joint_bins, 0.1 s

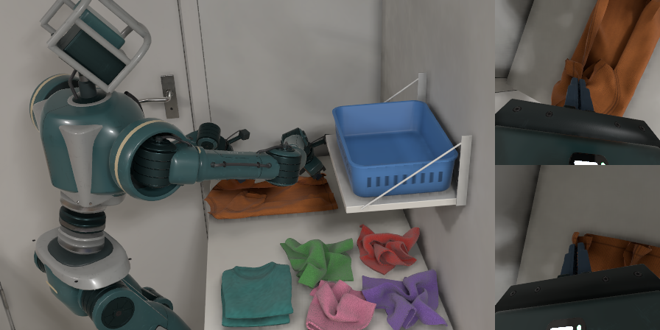R joints 72 20 -93 64 -124 45 -111, 664 -89 808, 55 17 -82, -12 -95 -29, 4. L joints 31 8 -51 106 4 -103 21, 466 31 835, 50 5 -87, -43 -85 -30, 2. Torso joints 375. Base. Camera -594 -1406 1845, 53 70 -48, 77 -64 -8

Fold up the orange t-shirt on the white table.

126 132 129 130 131 123 125 14 127 124 121 124 121 127 132 0 128 128 128 128
